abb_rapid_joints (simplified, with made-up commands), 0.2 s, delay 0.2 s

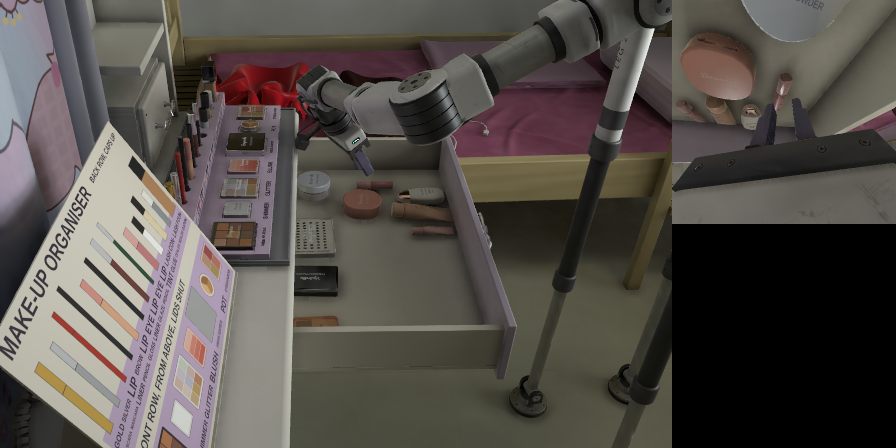R joints -10 65 103 82 85 79 92, 564 -320 59, -47 -7 -88, 27 -96 -7, 23. Torso joints 669. Base. Camera 884 899 804, -17 -80 -58, -98 20 2
MoveAbsJ [-10.5,64.8,102.6,82.2,85.5,78.9,92.1], v10, fine, tool0;
g_MoveTo 23.5;
Set_torso [668.7];
Set_base [0.0,0.0,0.0];

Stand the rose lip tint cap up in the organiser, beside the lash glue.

MoveAbsJ [-0.7,64.5,100.9,69.1,80.2,88.9,120.1], v300, fine, tool0;
